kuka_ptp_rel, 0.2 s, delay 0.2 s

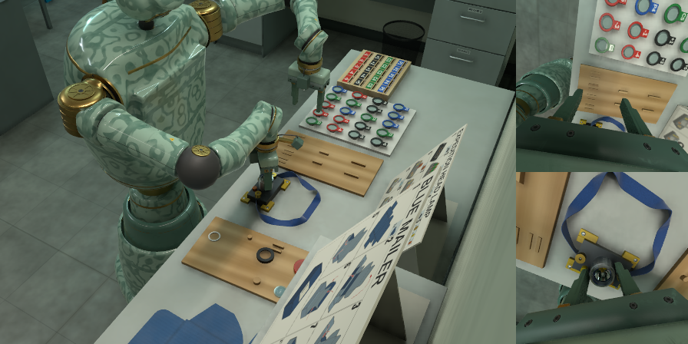R joints 93 7 -102 100 110 -94 84, 390 35 53, 0 0 -100, 63 -77 0, 47. L joints 103 67 -94 127 125 -108 3, 393 285 152, 0 0 -100, 100 -1 0, 68. Torso joints 299. Base. Camera 898 -881 1049, -37 63 -68, 87 49 -2

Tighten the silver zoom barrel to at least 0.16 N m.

R: PTP_REL {A1 -2.13, A2 0.44, A3 2.27, A4 0.03, A5 -0.20, A6 -3.08, A7 -24.09}
